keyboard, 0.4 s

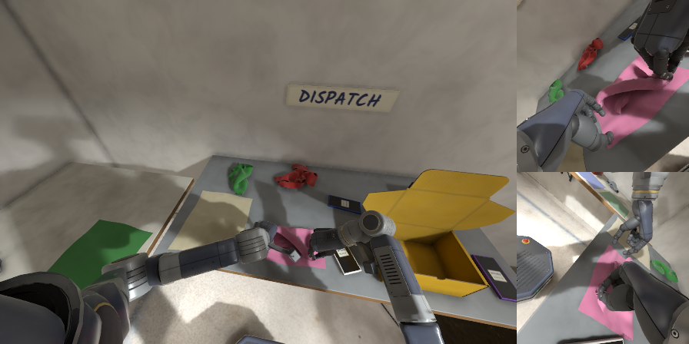R 203 646 279, 0 100 0, -99 0 17, 0, tips 14 48 122, 17 58 124, 7 45 63, -10 43 56, -22 42 51. L 34 629 312, -1 100 0, -33 0 -94, 20, tips 15 -23 124, 15 -72 126, 7 -43 74, -10 -40 66, -21 -39 60. Base. Head 10 42. Camera 684, 0 67 74, 100 0 0

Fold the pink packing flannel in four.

L> d15 f3 w8 e1 x9 thumb 1 -3 0 index 0 3 0 little 0 1 -2
